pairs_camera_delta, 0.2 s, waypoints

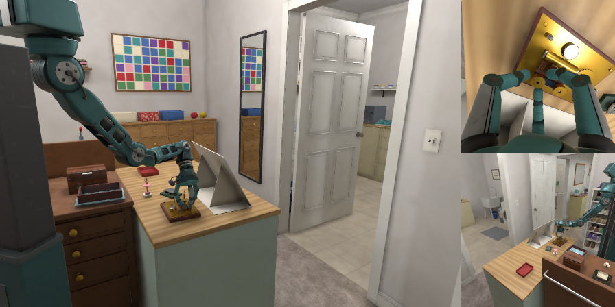R -189 220 1197, -1 97 23, -43 -21 88, 34, tips 0 -25 152, 22 13 153, -22 13 152. Base. Camera 545, 1 -97 -23

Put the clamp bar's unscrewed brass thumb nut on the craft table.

position x=-1 y=-1 z=-2 rotation rx=+0.1 ry=+0.1 rz=+0.0 grip=-1 thumb thumb_x=+0 thumb_y=-1 thumb_z=+1 index index_x=+0 index_y=+0 index_z=+0 middle middle_x=+0 middle_y=-1 middle_z=+0 | base forward=+0 left=+0 turn_left=+0.0
